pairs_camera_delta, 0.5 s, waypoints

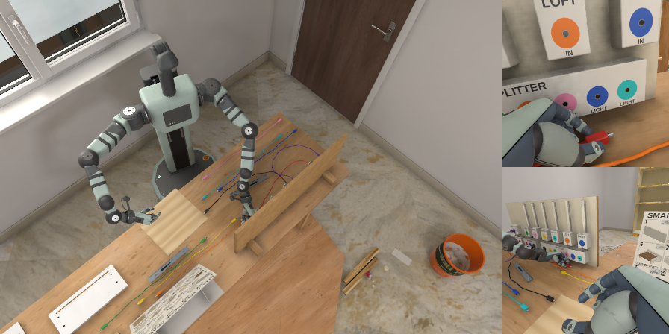R -461 216 1787, 41 -27 87, 83 50 -24, 15, tips 13 20 104, 13 59 105, 5 37 62, -8 34 55. L -31 302 1978, -35 87 34, -80 -47 37, 3, tips 16 -31 105, 13 -58 105, 5 -36 62, -8 -34 56. Base. Camera 1892, 5 -48 -88

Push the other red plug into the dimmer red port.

R: position x=+1 y=+0 z=-1 rotation rx=+0.1 ry=-0.1 rz=+0.1 grip=+1 thumb thumb_x=+0 thumb_y=+0 thumb_z=+0 index index_x=+0 index_y=+0 index_z=+0 middle middle_x=+0 middle_y=-1 middle_z=+0 ring ring_x=+0 ring_y=+0 ring_z=-1 | L: position x=+8 y=-44 z=-23 rotation rx=+0.8 ry=-6.9 rz=-3.2 grip=-3 thumb thumb_x=-2 thumb_y=-12 thumb_z=-4 index index_x=+2 index_y=+10 index_z=-2 middle middle_x=+0 middle_y=+0 middle_z=-3 ring ring_x=+0 ring_y=+0 ring_z=-2 | base forward=+0 left=+0 turn_left=+0.0
